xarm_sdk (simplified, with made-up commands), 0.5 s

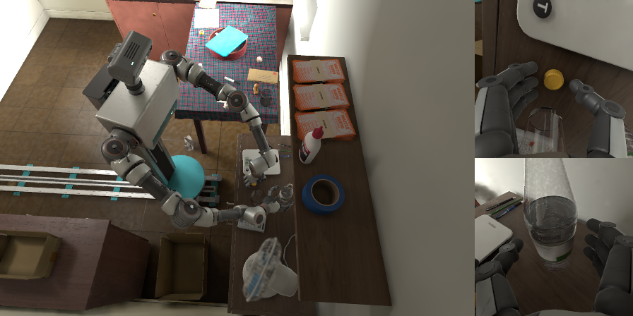R 793 -77 95, 50 78 -37, 84 -54 -1, 90, tips 0 -55 145, 23 53 147, 0 53 147, -23 53 147. L 620 -35 25, 0 0 -100, 84 54 0, 46, tips 0 32 144, 23 -31 147, 0 -31 147, -23 -31 147. Base. Camera 672 -538 1370, -13 42 -90, 95 33 1
right.set_servo_cartesian([792.9, -77.4, 94.8, -178.8, -68.0, 56.3])
right.set_gripper_position(610)
right.move_thumb(0.0, -55.1, 145.5)
right.move_index(23.0, 53.1, 146.8)
right.move_middle(0.0, 53.1, 146.8)
right.move_ring(-23.0, 53.1, 146.8)
left.set_servo_cartesian([619.5, -34.8, 24.6, -179.7, 0.0, 122.9])
left.set_gripper_position(309)
left.move_thumb(0.0, 32.3, 144.4)
left.move_index(23.0, -31.2, 146.6)
left.move_middle(0.0, -31.2, 146.6)
left.move_ring(-23.0, -31.2, 146.6)
base.move(0.0, 0.0, 0.0)

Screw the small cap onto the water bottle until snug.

right.set_servo_cartesian([799.2, -68.3, 90.4, -179.2, -68.0, 56.4])
right.set_gripper_position(590)
right.move_thumb(0.0, -53.9, 145.2)
right.move_index(23.0, 52.4, 147.0)
right.move_middle(0.0, 52.4, 147.0)
right.move_ring(-23.0, 52.4, 147.0)
left.set_servo_cartesian([619.6, -34.8, 17.6, -179.9, 0.2, 122.9])
left.set_gripper_position(324)
left.move_thumb(0.0, 33.8, 144.5)
left.move_index(23.0, -32.8, 146.5)
left.move_middle(0.0, -32.8, 146.5)
left.move_ring(-23.0, -32.8, 146.5)
base.move(0.1, 0.0, 0.0)
